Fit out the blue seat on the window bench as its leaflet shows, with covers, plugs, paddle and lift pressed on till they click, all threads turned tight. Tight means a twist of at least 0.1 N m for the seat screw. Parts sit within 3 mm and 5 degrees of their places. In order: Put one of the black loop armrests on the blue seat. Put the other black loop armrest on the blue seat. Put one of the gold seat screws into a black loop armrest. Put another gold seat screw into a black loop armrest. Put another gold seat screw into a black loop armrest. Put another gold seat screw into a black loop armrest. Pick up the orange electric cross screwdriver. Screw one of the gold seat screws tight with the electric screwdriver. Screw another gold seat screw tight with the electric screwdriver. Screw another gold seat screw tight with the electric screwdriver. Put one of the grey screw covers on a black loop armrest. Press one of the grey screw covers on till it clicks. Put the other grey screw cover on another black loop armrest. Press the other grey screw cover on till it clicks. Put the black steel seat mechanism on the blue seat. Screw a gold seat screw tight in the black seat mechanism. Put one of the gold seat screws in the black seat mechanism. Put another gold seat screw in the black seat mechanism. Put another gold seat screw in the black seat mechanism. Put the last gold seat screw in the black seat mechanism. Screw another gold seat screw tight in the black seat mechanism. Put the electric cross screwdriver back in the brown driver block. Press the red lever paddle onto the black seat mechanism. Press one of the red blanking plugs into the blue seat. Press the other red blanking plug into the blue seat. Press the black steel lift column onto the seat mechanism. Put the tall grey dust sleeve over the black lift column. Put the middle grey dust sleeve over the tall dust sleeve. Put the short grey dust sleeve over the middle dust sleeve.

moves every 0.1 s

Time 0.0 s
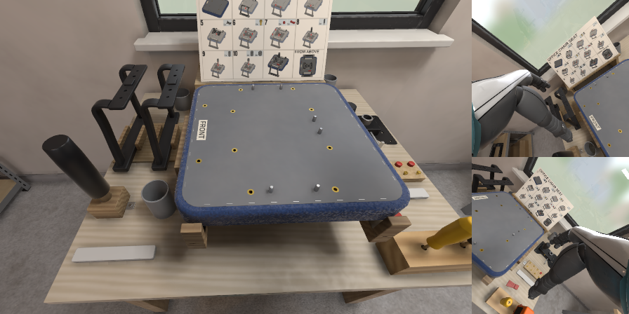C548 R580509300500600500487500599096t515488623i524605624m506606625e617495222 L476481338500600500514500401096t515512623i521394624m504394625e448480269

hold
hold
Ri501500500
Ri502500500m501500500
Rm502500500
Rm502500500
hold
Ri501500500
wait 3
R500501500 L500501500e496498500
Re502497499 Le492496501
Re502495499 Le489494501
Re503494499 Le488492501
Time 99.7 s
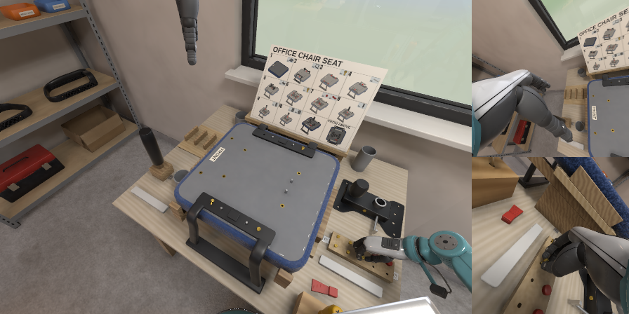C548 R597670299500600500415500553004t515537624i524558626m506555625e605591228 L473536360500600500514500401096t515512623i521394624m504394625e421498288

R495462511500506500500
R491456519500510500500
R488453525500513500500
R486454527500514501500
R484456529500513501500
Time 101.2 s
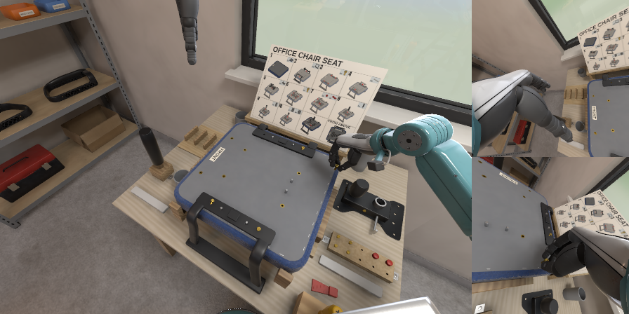C548 R568611348500600499463501593004t515537624i524558626m506555625e605586264 L473536360500600500514500401096t515512623i521394624m504394625e421498288

R467484542501511500500
R465487542501510500500
R465490542501510500500
R464495542501510500500
R463499541501510500500
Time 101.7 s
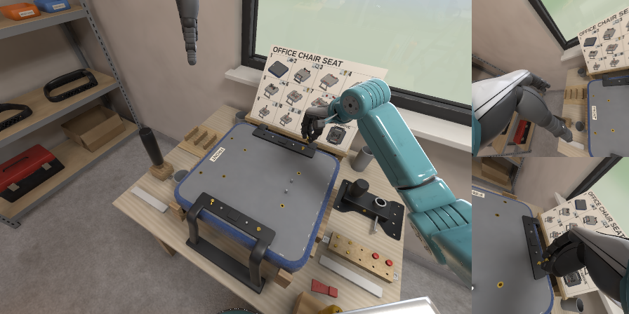C548 R550605370500600499482501598004t515537624i524558626m506555625e586586288 L473536360500600500514500401096t515512623i521394624m504394625e421498288

R461503540501509500500
R461507539501509500500
R460512537501509500500
R461516534501509500500
R466521527501507500500
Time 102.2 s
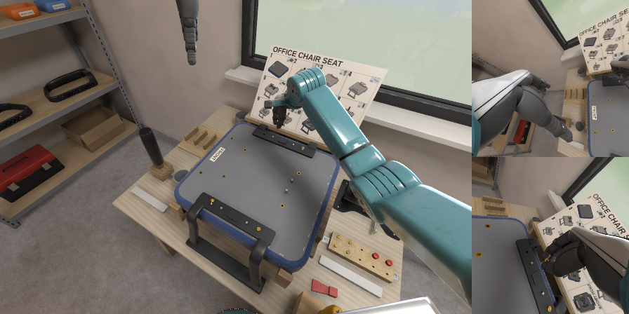C548 R530609390500600499499501600004t515537624i524558626m506555625e561578303 L473536360500600500514500401096t515512623i521394624m504394625e421498288

R474525520501505500500
R485523510
R495518503501501501500
R500511500
hold
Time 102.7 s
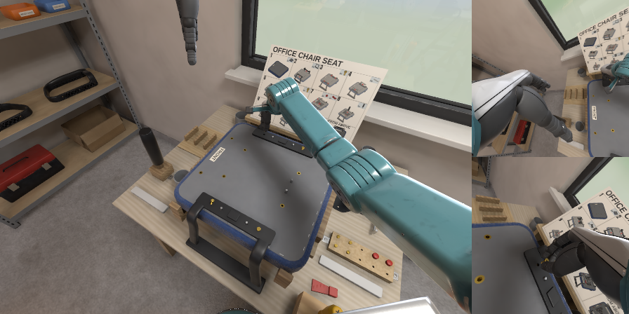C548 R523618396500600500504500600004t515537624i524558626m506555625e552575305 L473536360500600500514500401096t515512623i521394624m504394625e421498288

hold
hold
hold
hold
R500502500
R500504499
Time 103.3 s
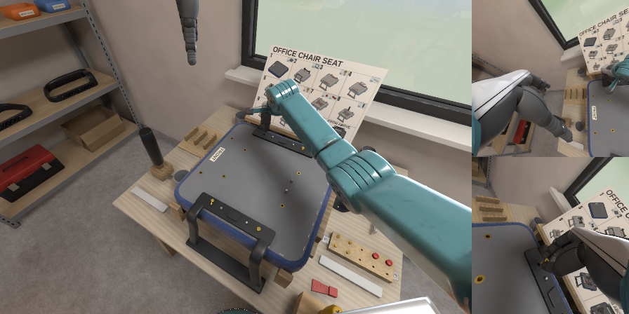C548 R523619396500600500504500600004t515537624i524558626m506555625e552575305 L473536360500600500514500401096t515512623i521394624m504394625e421498288

R499506499
R499506499
hold
R500501500
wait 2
R500501500
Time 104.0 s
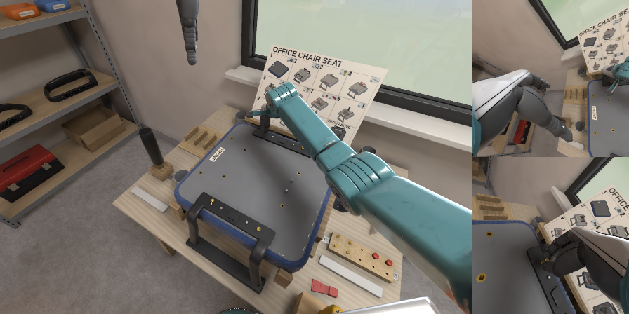C548 R523621396500600500504500600004t515537624i524558626m506555625e552576305 L473536360500600500514500401096t515512623i521394624m504394625e421498288

R500503500
R500504500
R499504500
hold
R500501500
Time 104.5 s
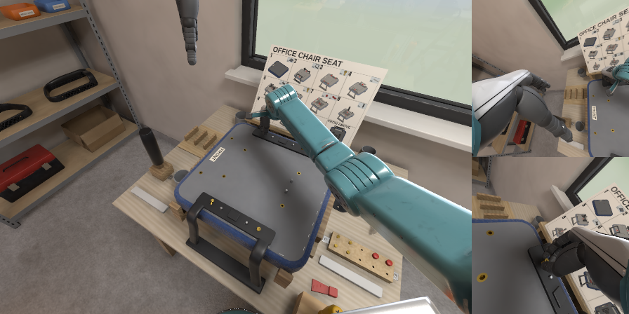C548 R523623396500600500503500600004t515537624i524558626m506555625e551576304 L473536360500600500514500401096t515512623i521394624m504394625e421498288

hold
hold
R500502500
R500504500
R500504500
hold
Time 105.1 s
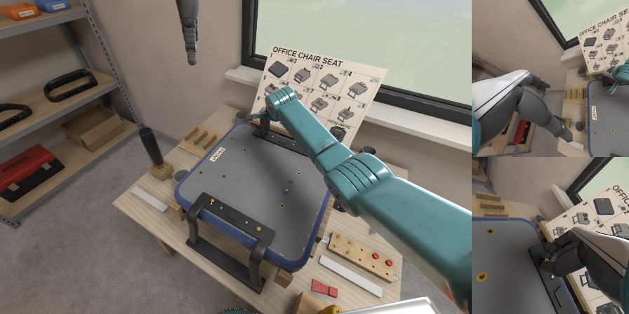C548 R523624396500600500504500600004t515537624i524558626m506555625e551576304 L473536360500600500514500401096t515512623i521394624m504394625e421498288

hold
hold
hold
Li501500500
Li502500500m501500500
Li502500500m502500500
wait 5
Rt500501500
Rt500501500i500499500
Rt500499500i500501500m500501500
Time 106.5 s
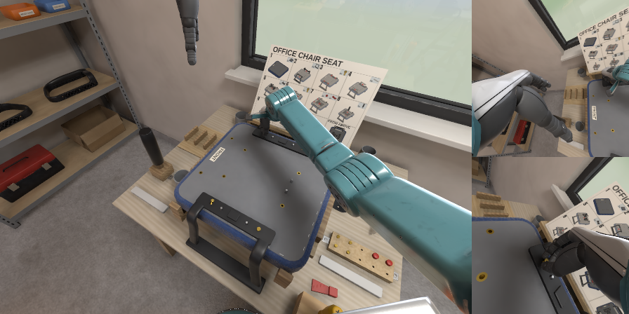C548 R523624396500600500504500600004t515537624i524558626m506555624e551576304 L473536360500600500514500401096t515512623i523394624m506394625e421498288

Rt500498500i500502500m500502500
Rt500497500i500503500m500503500
Rt500497500i500504500m500504500
Rt500492500i500508500m500509501
Rm500508501
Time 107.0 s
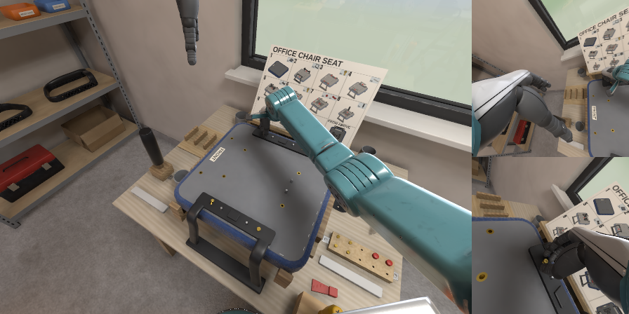C548 R523624396500600500504500600018t515531624i524565626m506563625e551576304 L473536360500600500514500401096t515512623i523394624m506394625e421498288

Rt500494501
Rt500497500
Rm500501500
hold
R500498500
R500495500
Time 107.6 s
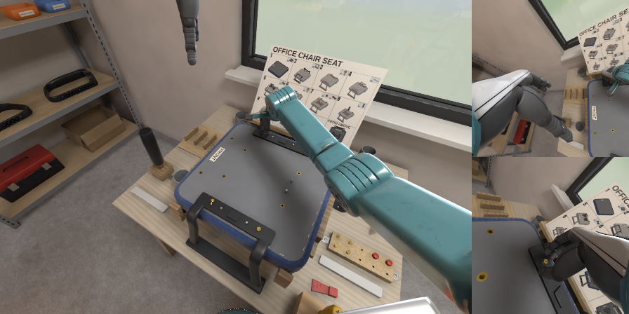C548 R523623396500600500503500600026t515527624i524567626m506567625e551576304 L473536360500600500514500401096t515512623i523394624m506394625e421498288

R500490500
R500484500
R500480500
R500481500
R500486500499500500500
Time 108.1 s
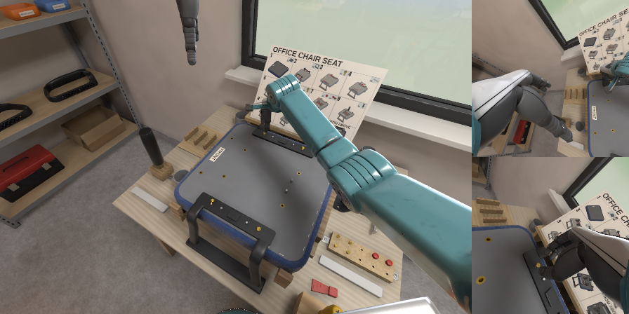C548 R523615396500600500503500600026t515526624i524567626m506567625e552575305 L473536360500600500514500401096t515512623i523394624m506394625e421498289

hold
R500498500
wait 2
B500500498
B498501493
B496502484
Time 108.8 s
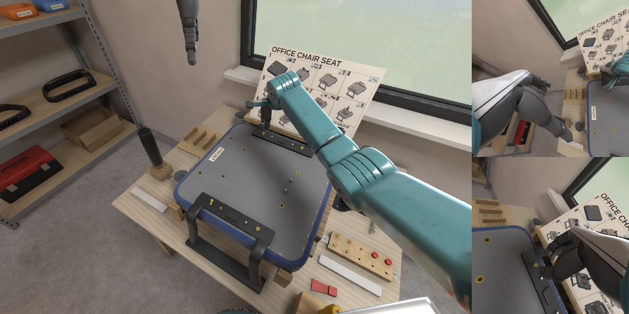C548 R523614396500600499503501600026t515526624i524567626m506567625e552574305 L473536360500600500514500401096t515512623i523394624m506394625e421498288

B494503475
B493503468
B491504461
B490506453
B488507446
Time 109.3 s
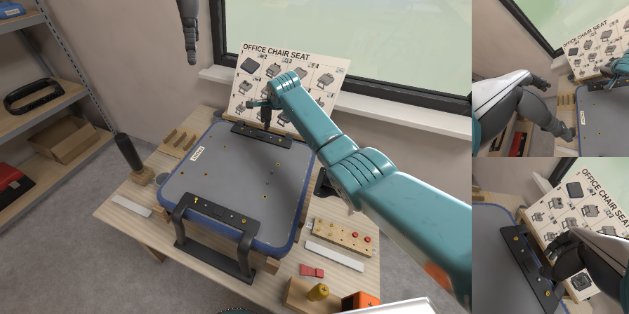C548 R523614396500600499504501600026t515526624i524567626m506567625e552574306 L473536360500600500514500401096t515512623i523394624m506394625e421498288

B487507440
B486507435
B485508431
B484509427
B483510423
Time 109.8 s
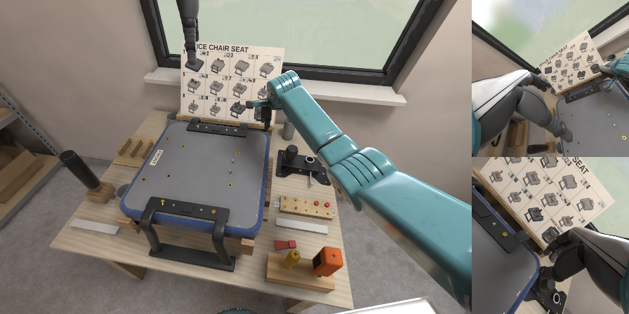C548 R523614396500600499503501600026t515526624i524567626m506567625e552574306 L473536360500600500514500401096t515512623i523394624m506394625e421498288

B483510421
B483510420
B483509419
B482509419
B482510421
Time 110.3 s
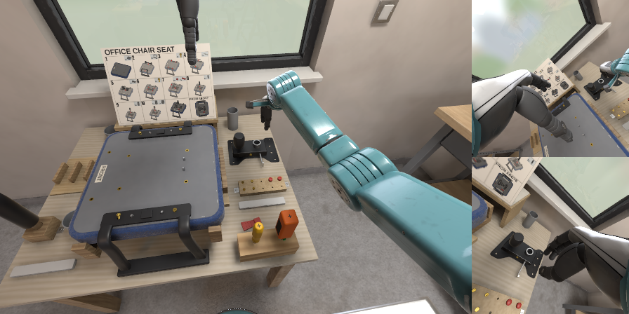C548 R523614396499600499503501600026t515526624i524567626m506567625e552574305 L473536360500600500514500401096t515512623i523394624m506394625e421498288

B483510423
B484509425
B485508429
B486508434
B487507439
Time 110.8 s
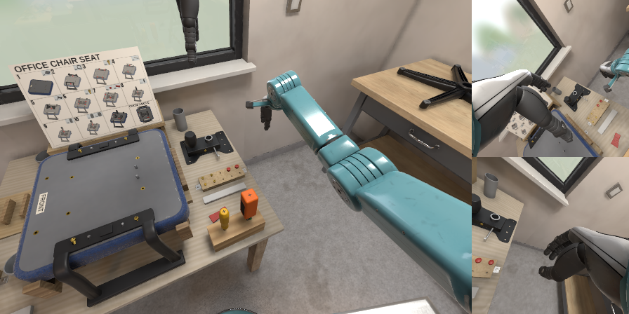C548 R522614396499600499503501600026t515526624i524567626m506567625e552574306 L473536360499600500514500401096t515512623i523394624m506394625e421498288

B488507444
B489506450
B490505458
B492504466
B494503473
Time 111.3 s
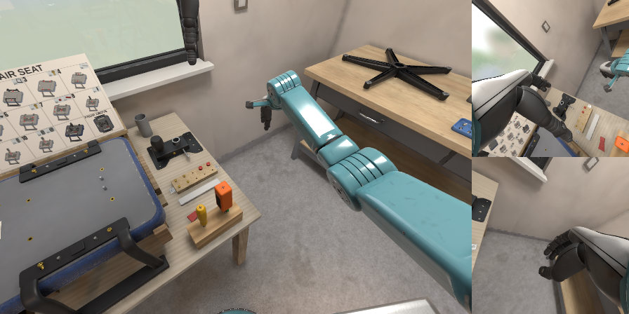C548 R523614396499600499503501600026t515526624i524567626m506567625e552574306 L473536360499600500514500401096t515512623i523394624m506394625e421498289

B496502481
B498501489
hold
hold
hold
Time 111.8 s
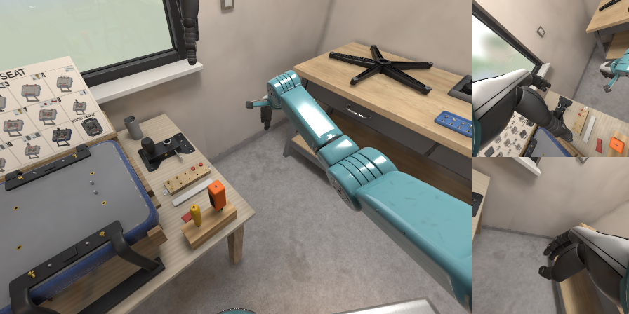C548 R523614396500600499503501600026t515526624i524567626m506567625e552574306 L473536360500600500514500401096t515512623i523394624m506394625e421498288

hold
hold
L501512496500498500500t500496501i500507501m500504500
L502526492500495500500t500491501i500513501m500510500
L504539489500493500500t500489501i501514501m500512500
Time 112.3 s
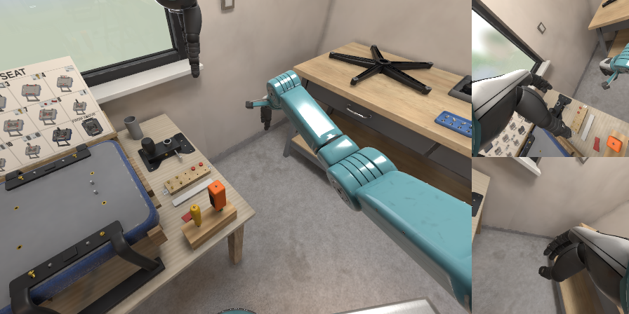C548 R523614396500600499503501600026t515526624i524567626m506567625e552574306 L474543358500600500518500402087t515505624i523405626m506401625e420499289

L505546487500491500500t500487500i501511500m500512500
L505550486500490500500t500488500i500511500m500512500e502511506
L505551485500490500500t500489500i500504500m500511500e504512507
L505550485499491500500t500494500i500504500m500505500e506514508
L505550485499491500500t499500500i500499500m501500500e508517509
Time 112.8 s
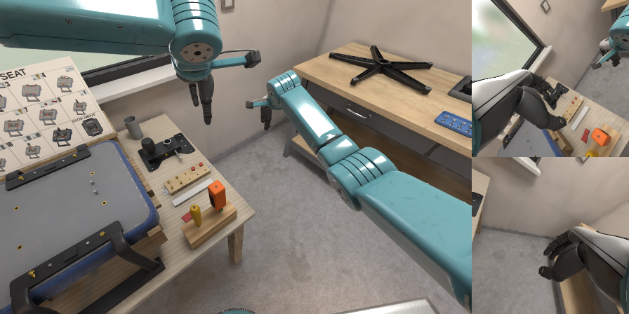C548 R523614396500600499504501600026t515526624i524567626m506567625e552574306 L477570350500600500535500406059t515490624i524416626m506416625e421506293

L505551485500490500500t500492500i500505500m500504500e511520510
L505550486500490500500t500499500i500502500m500502500e512522510
L505550486500491500500t501492500i500504500m500504500e515524510
L505550485500491500500t500502500i500499500m501500500e515525509
L505550485500490500500t500502500m501500500e516527509
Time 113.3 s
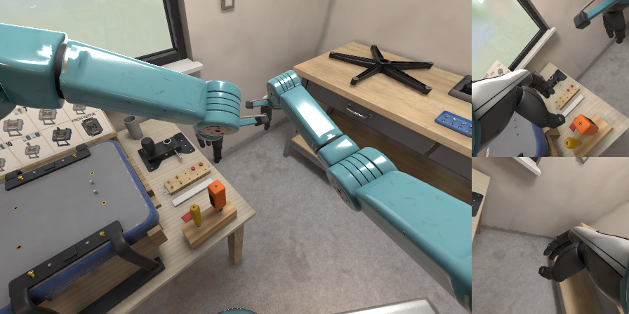C548 R523614396500600499503501600026t515526624i524567626m506567625e552574306 L479596342500600500550500414052t515486625i524419626m507419625e427518298

L505549486500491500500m500499500e514536508
L504548488500492500500e508541506
L503544490500494500500
L502533494500496500500e504529501
L501521498e499524500
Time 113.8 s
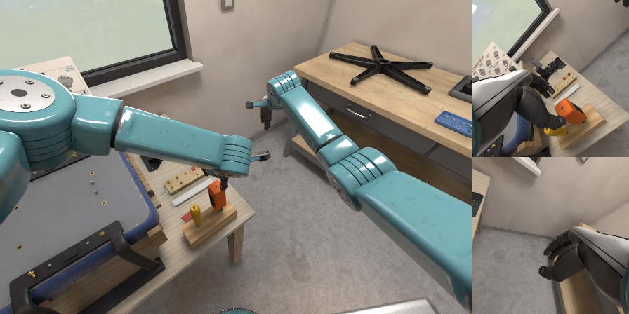C548 R523614396500600499504501600026t515526624i524567626m506567625e552574306 L481618337500600500560500420055t515488625i524418626m507418625e433536300

L500510500e498515500
hold
hold
hold
L500500500
L500505500500499500500
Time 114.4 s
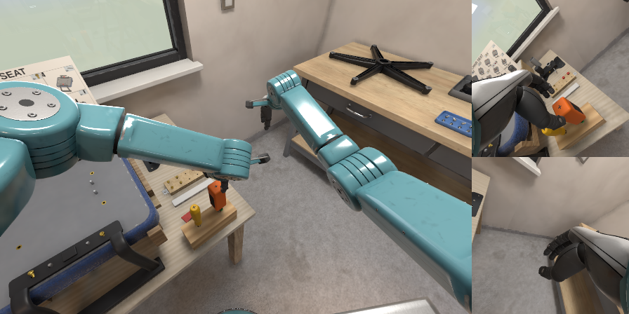C548 R523613396500600499504501600026t515526624i524567626m506567625e552574306 L481619337500600500560500420055t515488625i524418626m507418625e432539300

L499513500500497500500
L500522500500496500500e501525497
L500529501500496499500e500537495
L499534501e500538493
L499535500500499500500e502535492
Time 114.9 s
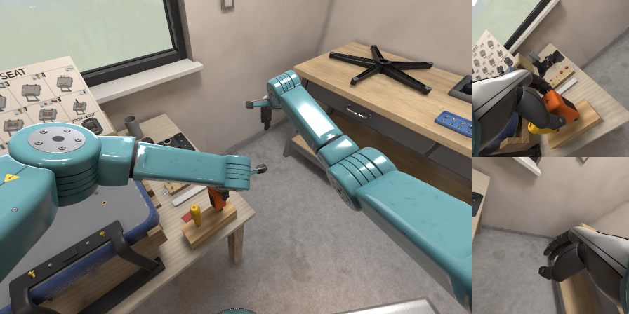C548 R523614396500600499504501600026t515526624i524567626m506567625e552574306 L480633338501600499565499424055t515488625i524418626m507418625e433553298

L500531499e503533491
L501526499e502529490
L500520500e501522491
L500513500e501515494
L500507500e500509496
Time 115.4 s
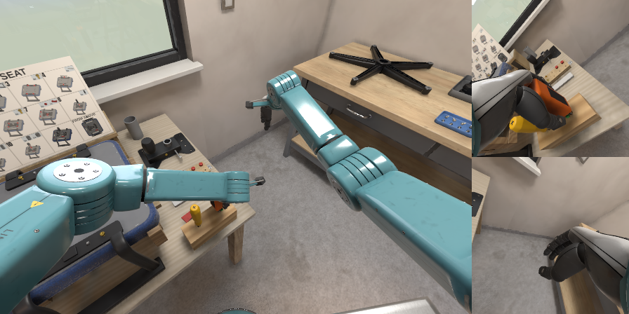C548 R523614396500600499504501600026t515526624i524567626m506567625e552574306 L481644337500600499564499424055t515488625i524418626m507418625e434566294

hold
hold
hold
R503509500504498500500 Lt500497500i500503500m500503500
R505520499508495500500 Lt500495500i500505500m500505500
R508530498512492501500 Lt500495500i500505500m500505500
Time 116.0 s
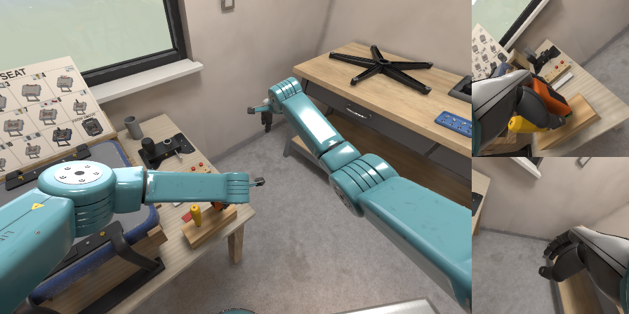C548 R524618396500600505500495600026t515526624i524567626m506567625e555578303 L481645337500600500564500424051t515486625i524421626m507421625e434567293

R508536498514490501500 Lt500501500i500505500m500505500
R507541498515488501500 Li500506500m500505500
R503541499515488502500 Li500506500m500505500
R494535499514487503500 Lt500499500i500501500m500501500
R484525498512486503500 Lt501481497i499507498m500507498
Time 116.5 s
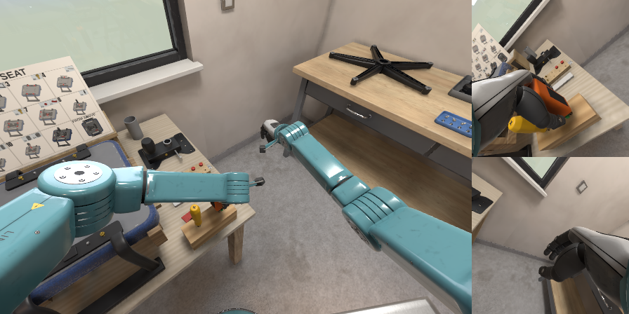C548 R525637396493595529480470593026t515526624i524567626m506567625e562590293 L480645337500600500565500424046t515487625i524426626m507426626e434567293

R471509498511485503500 Lt503464491i498516496m499515495
R460494497510484504500 Lt504458484i498523493m499521491
R456481495508483504500 Lt504463486m499521491
R457475493506482503500 Lt504461485i497526492m499524491
R459470492503482502500 L500495500t504461484
